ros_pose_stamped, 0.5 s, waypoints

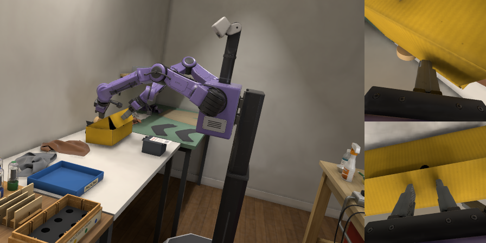R 595 -92 152, 61 4 -79, -7 100 0, 43. L 698 4 149, 30 -56 -78, -5 80 -59, 0. Base. Camera -62 1491 554, 19 -96 -22, -96 -22 17
right_pose: {position: {x: 0.5951, y: -0.0924, z: 0.1523}, orientation: {x: -0.031, y: 0.945, z: 0.012, w: 0.324}}
right_gripper: {position: 0.0427}
left_pose: {position: {x: 0.6977, y: 0.0041, z: 0.1491}, orientation: {x: -0.068, y: 0.940, z: -0.305, w: 0.136}}
left_gripper: {position: 0.0000}
base: {forward: 0.0000, left: 0.0000, turn_left: 0.000}

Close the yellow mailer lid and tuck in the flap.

right_pose: {position: {x: 0.6000, y: -0.0938, z: 0.1508}, orientation: {x: -0.032, y: 0.945, z: 0.012, w: 0.326}}
right_gripper: {position: 0.0431}
left_pose: {position: {x: 0.6911, y: 0.0030, z: 0.1508}, orientation: {x: -0.066, y: 0.942, z: -0.303, w: 0.127}}
left_gripper: {position: 0.0029}
base: {forward: -0.0003, left: 0.0000, turn_left: 0.000}
